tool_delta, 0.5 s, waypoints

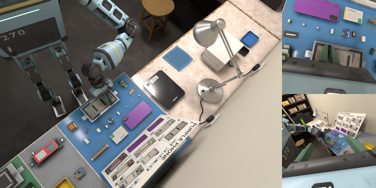R -478 631 222, 94 27 21, 21 2 -98, 110. L -47 992 371, 40 83 -40, -71 0 -70, 9. Base. Camera 1027, 11 91 39, 99 -12 0

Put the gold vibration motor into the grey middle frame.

R500500500 L500499501500500500505 B500500500
